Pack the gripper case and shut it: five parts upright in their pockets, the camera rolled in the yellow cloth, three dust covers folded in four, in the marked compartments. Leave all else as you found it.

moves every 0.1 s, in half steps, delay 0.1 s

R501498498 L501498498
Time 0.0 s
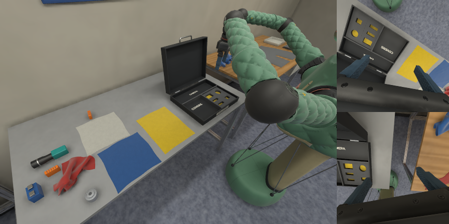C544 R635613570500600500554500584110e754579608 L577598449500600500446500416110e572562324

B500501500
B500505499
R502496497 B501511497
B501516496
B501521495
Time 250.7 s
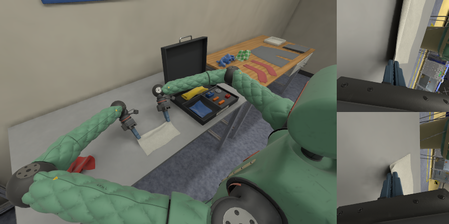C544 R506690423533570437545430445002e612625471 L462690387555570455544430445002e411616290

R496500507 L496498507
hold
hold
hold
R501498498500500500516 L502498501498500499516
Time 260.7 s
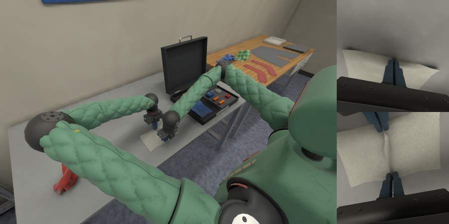C544 R502692387489599513577500563005e595612467 L486692408511599487577500563002e422587314

R503450499 L501448498
R503446499 L501448498e502484497
R503448499 L503448499e504484501
R503448499 L503448499e504484501
R503448499 L503448499e504482498
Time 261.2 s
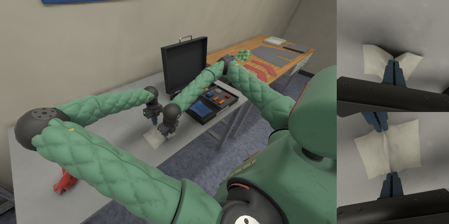C544 R503679387489599513577500563003e596605467 L486679408511599487577500563002e422580311

R502448501 L503448499
R502448501 L503448499
R503446499 L501446498
R503448499 L501446498
R503448499 L504448498
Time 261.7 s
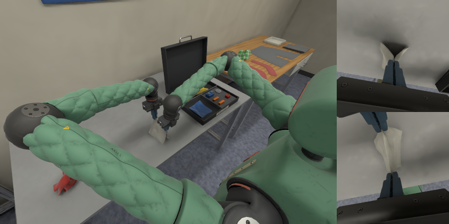C544 R503665387489599513577500563003e598597467 L486665408511599487577500563002e423574308

R505448503e510474499 L506448502
R512448508 L512450508
R525454516 L525454516
R539462528 L539462528
R550476537 L549476539e528492556
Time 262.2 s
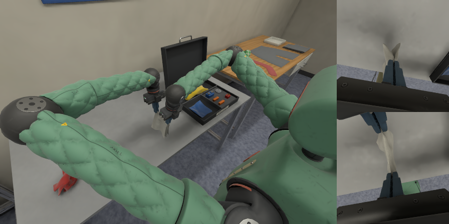C544 R507654391489598513577500563003e605591468 L490654411511599487577500563002e426569311

R555488543 L555488543e533496567
R557494544 L559494545
R559496545 L559496545
R557498544e582512510 L558496543
R556498542e579510506 L556496542
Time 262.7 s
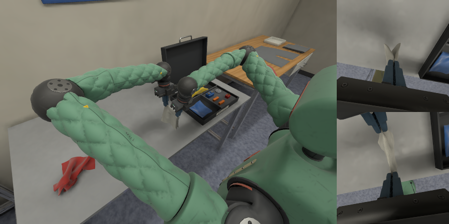C544 R522652403489599513577500563003e627592472 L505652423511599487577500563002e434567326

R556496542e583510504 L556496542
R556496542 L558498543
R555496543 L557496544
R555496543 L555496543
R555496543 L555498543
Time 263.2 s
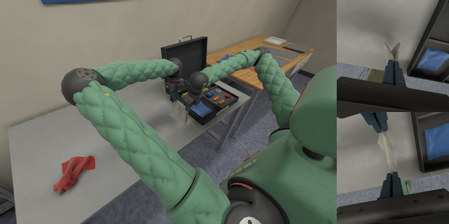C544 R537652415489599513577500563003e650594472 L520652436511598486577500563002e445567341

R556496542 L556496542e547510559
R556496542e587512487 L555496540
R557496544 L556494542
R554496542 L555496543
R555496540 L555496543
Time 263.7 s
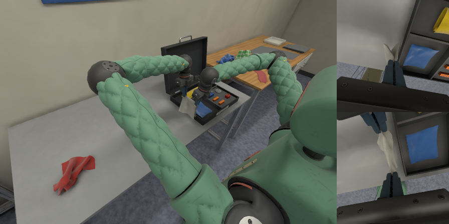C544 R552652427489599513577500563003e673597468 L535652448511599486577500563002e457568355

R554496542 L555498543
R554496542e578514475 L555496540
R555496543 L555496540
R556496542 L555496540
R556496542 L558496543
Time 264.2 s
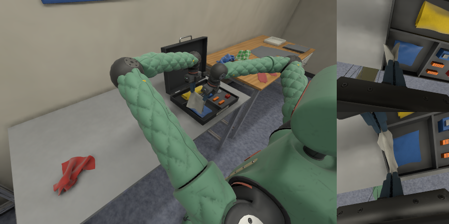C544 R567652439489599513577500563003e694601461 L550652459511598486577500563002e470570367

R555496543 L557496544
R555496543 L555496543
R555496543 L554496542
R555496543 L555496543
R553498539 L555500540
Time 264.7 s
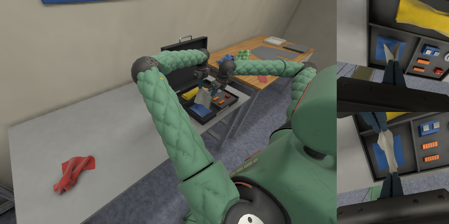C544 R582651451489599513577500563003e712606451 L565651472511598486577500563002e485574377

R548506536 L548508536
R540514531 L540514531
R529520521 L529520521
R520522513 L520522513
R513522509 L513522509
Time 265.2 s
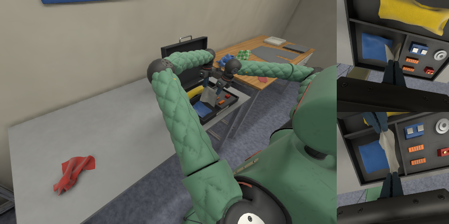C544 R591656459489599513577500563003e722609444 L575656479511599487577500563002e496579383

R512522508 L512522508
R508516505 L509516504
R506508502 L506508502
R503502499 L503502499
hold
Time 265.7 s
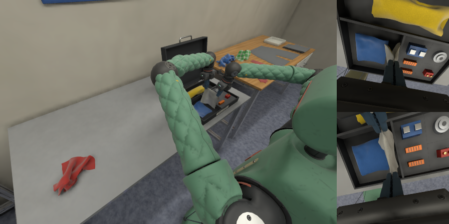C544 R594660461489599513577500563003e724610442 L577660481511599487577500563002e499582385

hold
hold
L499496497
hold
R498494496 L497496493
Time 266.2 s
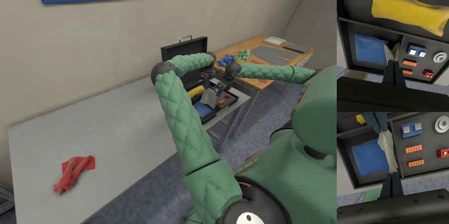C544 R593660461489599513577500563003e724610442 L577660481511599487577500563002e499582385

R496494495
hold
hold
L499496497
hold
